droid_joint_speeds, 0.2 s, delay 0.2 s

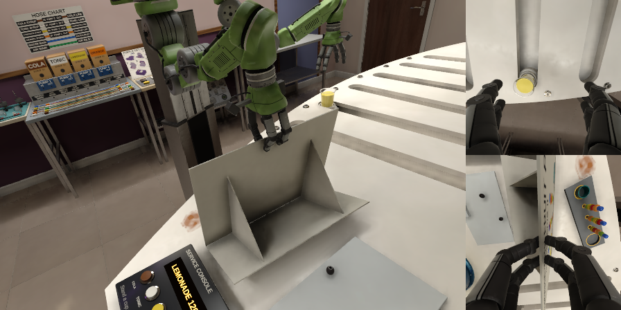R joints 22 29 72 14 119 155 -62, 581 -377 280, 3 9 -100, -91 41 1, 0, tips 18 -6 145, 18 8 146, -18 7 146, -18 -7 145. L joints 34 -6 93 31 75 -165 115, 447 441 235, 0 0 -100, -28 -96 0, 126, tips 18 74 147, 18 -74 147, -18 -74 147, -18 74 147. Torso joints 826. Base. Camera 864 -848 595, -56 64 -52, 80 58 -14

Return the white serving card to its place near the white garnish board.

[0.01, 0.67, -1.04, 0.19, 0.35, -0.43, 0.32, 1.00, 0.000, 0.000, 0.000, 0.000, 0.000, 0.000, 0.000, 0.000, 0.000, 0.000, 0.000, 0.000, 0.01, -0.01, 0.01, 0.00, 0.00, 0.00, 0.00, 0.00, 0.000, 0.000, 0.000, 0.000, 0.000, 0.000, 0.000, 0.000, 0.000, 0.000, 0.000, 0.000, 0.000, 0.000, 0.000, 0.00]
